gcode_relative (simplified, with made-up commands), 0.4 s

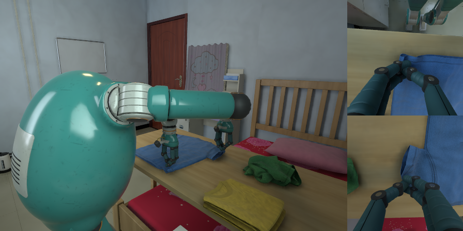R 562 -261 874, 0 0 -100, 5 100 0, 0, tips 0 -1 144, 12 3 145, -12 -1 144. L 271 -153 856, 0 0 -100, 5 100 0, 0, tips 0 -3 141, 12 4 143, -12 6 143. Base. Camera -298 -691 1273, 72 65 -24, 67 -74 1

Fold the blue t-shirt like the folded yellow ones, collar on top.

T1 G91 G1 X0.4 Y11.0 Z14.9
T2 G91 G1 X0.2 Y7.2 Z6.8 A0.0 B0.0 C0.0 S0.4
T2 M100 (thumb) 0.0 12.1 8.4
T2 M100 (index) 0.0 -12.3 6.6
T2 M100 (middle) 0.0 -11.8 6.6
